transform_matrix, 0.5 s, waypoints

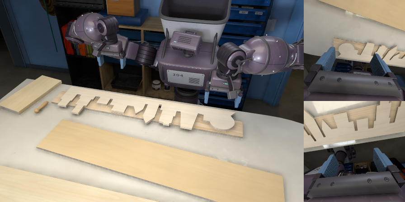R 462 -315 1202, 0 0 -100, 0 -100 0, 94. L 640 171 1212, 0 0 -100, 0 -100 0, 94. Camera 1385 101 1746, -77 -19 -61, -24 97 0
right matrix: 1.000 0.000 0.000 0.462 0.000 -1.000 0.000 -0.315 0.000 0.000 -1.000 1.202; gripper: 0.094
left matrix: 1.000 0.002 0.000 0.640 0.002 -1.000 -0.001 0.171 0.000 0.001 -1.000 1.212; gripper: 0.094

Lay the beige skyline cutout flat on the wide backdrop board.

right matrix: 1.000 0.000 0.000 0.471 0.000 -1.000 0.000 -0.333 0.000 0.000 -1.000 1.190; gripper: 0.076
left matrix: 1.000 0.002 0.000 0.630 0.002 -1.000 -0.001 0.145 0.000 0.001 -1.000 1.200; gripper: 0.072
